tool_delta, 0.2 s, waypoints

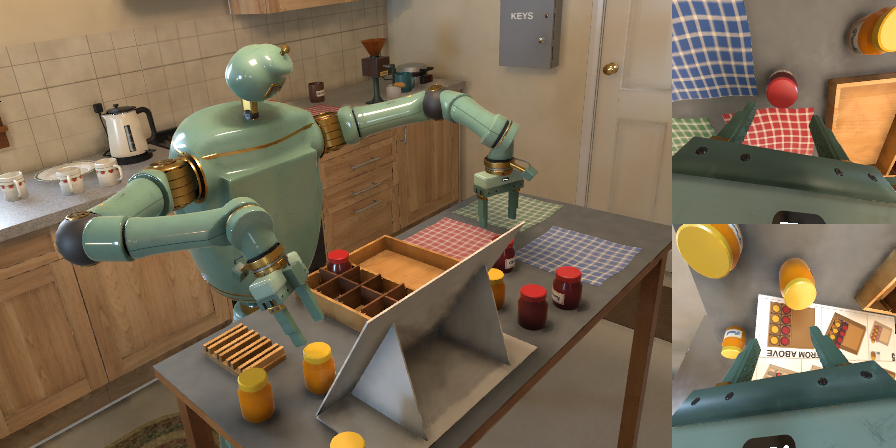R -99 559 838, 41 90 -17, 35 2 94, 70. L 342 581 1273, 0 100 0, -91 0 -41, 75. Base. Camera 716, -4 40 91, 100 9 0

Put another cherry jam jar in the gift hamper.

R483418511502487508500 L513494540500502501500 B500500500
